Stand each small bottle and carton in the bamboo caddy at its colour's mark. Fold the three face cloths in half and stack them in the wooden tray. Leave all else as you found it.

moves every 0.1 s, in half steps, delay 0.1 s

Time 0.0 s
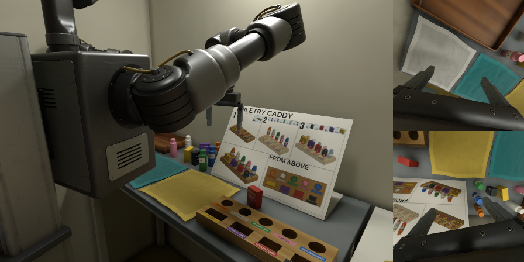C515 R527555465500600500412500548110e557476414 L424566523500600500588500452110e366481513

hold
L500498500
L500494500
Re502496502 L500488500e500488500
Re503492505 L500482500e500482500
R500502500e505490505 L500476500e500476502
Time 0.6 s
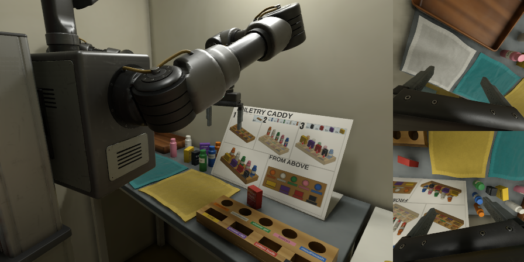C515 R527555465500600500412500548110e557476414 L424565523500600500588500452110e366480513

Re507492506 L500474498e500474500
Re507490506 L500468498e500468500
Re506486508 L500464500e500462500
Re506484508 L500460500e500460500
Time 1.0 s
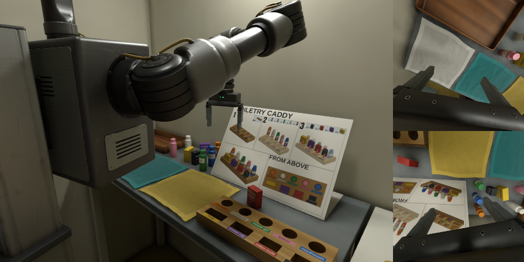C515 R527555466500600500413500548110e558474415 L424560523500600500588500452110e366474513

Re506484508 L500458500e500458500
Re506484508 L500456500e500456500
Re506484508 L500452500e500452500
Re505484507 L500454500e500454500
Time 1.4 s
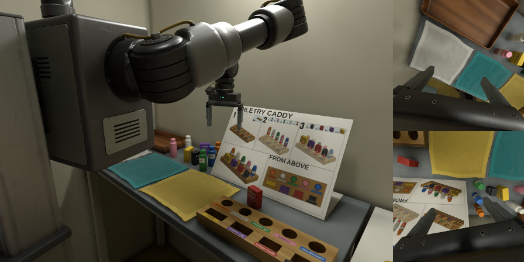C515 R527555466500600500412500548110e559471417 L424551523500600500588500452110e366466513

Re505486507 L498454498e500454500
Re505484507 L498454500e500454500
Re502482509 L500454500e500454500
Re503484507 L500458500e500458500
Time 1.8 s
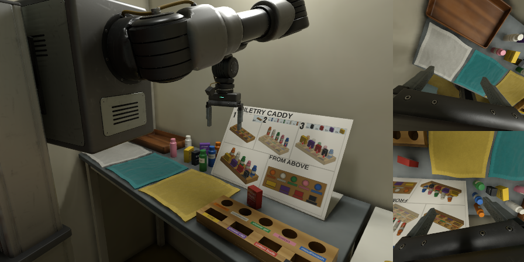C515 R527555466500600500412500548110e560468418 L424542523500600500587500452110e366456513

Re503486507 L500462500e500460500
R500498498e503488505 L500464500e500464500
Re501488504 L500468500e500468500
Re501490504 L500474498e500474500
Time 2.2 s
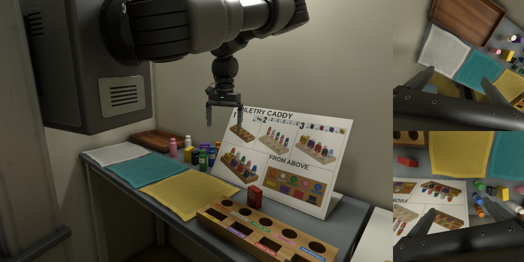C515 R527555465500600500412500548110e560465420 L424534523500600500588500452110e366448513

Re499492504 L500478500e500478500
R500498500 L500484500e500484500
R500498500 L500490500
hold
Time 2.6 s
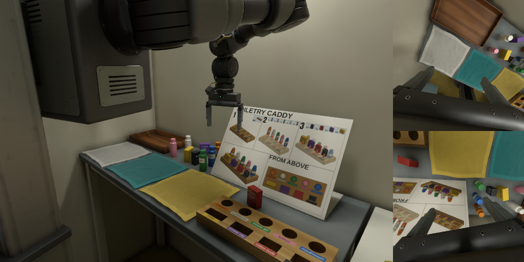C515 R527555465500600500412500548110e560463421 L424529523500600500588500452110e366444513

hold
hold
R490508506504494499460
R479520512511488496460
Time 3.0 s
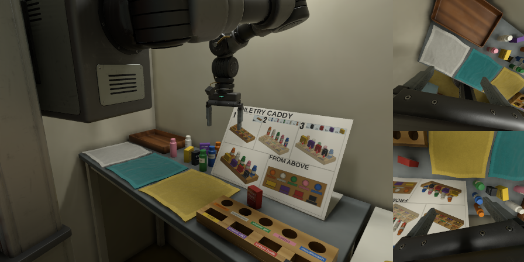C515 R527555466500600500412500548110e560463421 L424529523500600500588500452110e366443513

R467534519517482496460
R457542525522476493460
R453548528522472493473
R451548528524472493500
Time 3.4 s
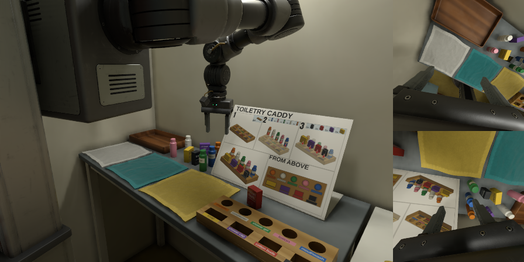C515 R520562470503599512406499535057e559467423 L424529523500600500588500452110e366443513

R453546528524472493500
R453544526524474493500
R460538524522478495500e483534519 Le500498500
R470528516515484495500e487524513
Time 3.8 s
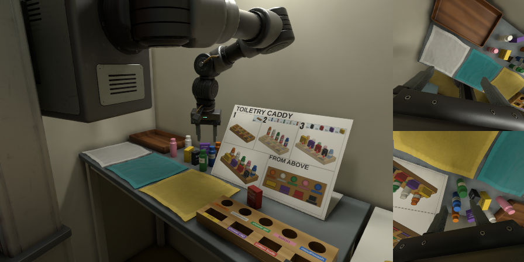C515 R510572475504596529401499517052e555476428 L424529523500600500588500452110e366443513

R486514509509490498500
hold
hold
hold
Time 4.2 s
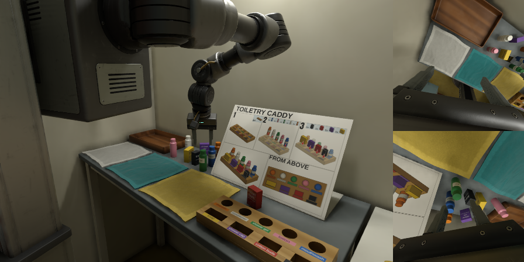C515 R507575477504594534401500511052e554480430 L424529523500600500588500452110e366443513

hold
R498510500
R500524500
R500542500
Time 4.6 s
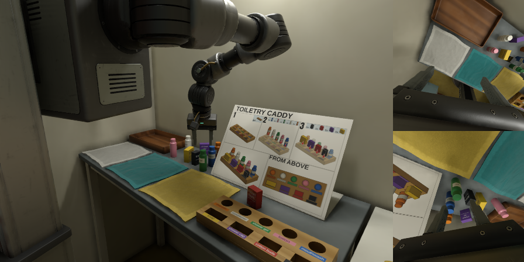C515 R507576477503594534401500511052e554480429 L424529523500600500588500452110e366443513

R502550500
R500558500
R500556500
R500546502e491530502
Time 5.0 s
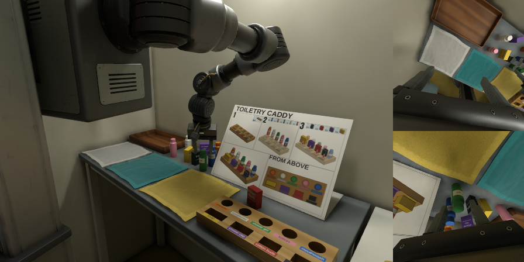C515 R508586477503594534401500511052e553488429 L424529523500600500588500452110e366443513

R500532502
R500518500
hold
hold
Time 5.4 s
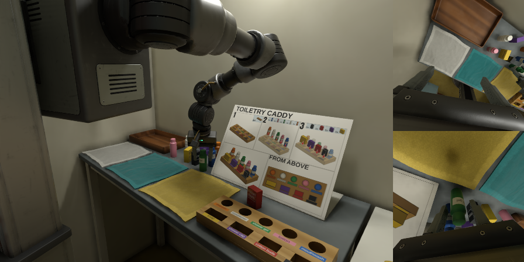C515 R507592478503594534401500511052e552493429 L424529523500600500588500452110e366443513

hold
hold
R500500500500500498497
hold
R498500500500500500500
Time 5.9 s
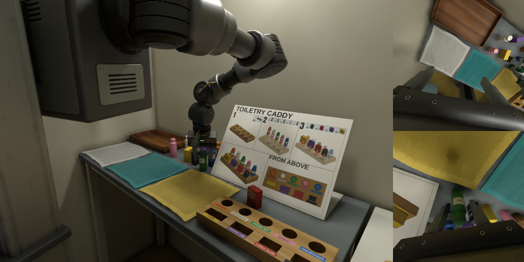C515 R508592477504594534401500511052e552493429 L424529523500600500588500452110e366443513

R500498500500500500497
hold
R500500500500500500497
hold
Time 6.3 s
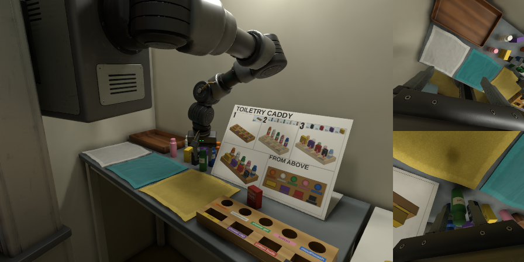C515 R508592477504594534401500511043e552493430 L424529523500600500588500452110e366443513

R498500498500500500497
hold
R500498500500500500497
hold
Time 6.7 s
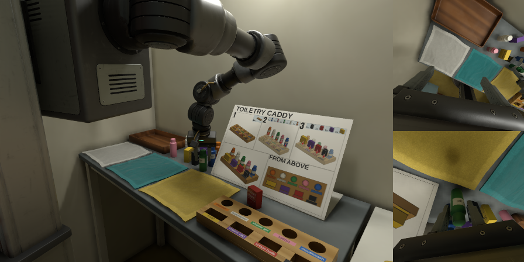C515 R507592477504594534401500511037e552493429 L424529523500600500588500452110e366443513

R502500500500500500497
hold
R500500500500500500497
hold
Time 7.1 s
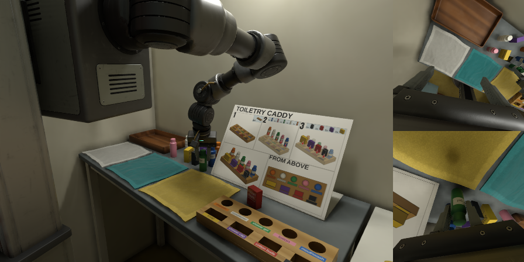C515 R508592477504594534401500511031e552493429 L424529523500600500588500452110e366443513

R498500500500500500497
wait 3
R500500500500500500497
hold
hold
R500484500
R500466498
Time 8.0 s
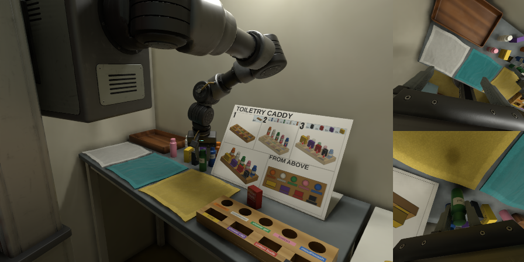C515 R507592477504594534401500511031e551493430 L424529523500600500588500452110e366443513

R499442494
R498430481500496500500
R498434456500488500500e527448481
R495448431500480500500e531458470
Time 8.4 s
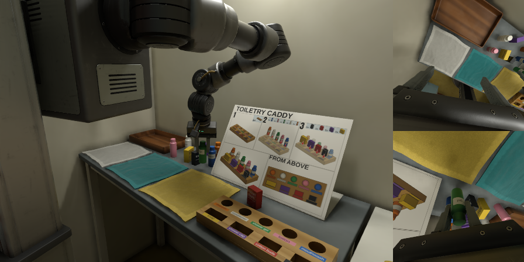C515 R507580475503594534400500509031e554486429 L424529523500600500588500452110e366443513

R495458415500476500500e539464464
R496464409500474502500
R504468409500474500500
R515478407498472500500
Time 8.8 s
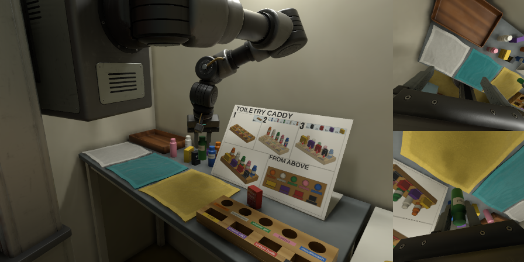C515 R506572458497594535400500492031e561479422 L424529523500600500588500452110e366443513

R530484412498468500500
R544492416500466500500
R551496417500466500500
R555498418500466500500
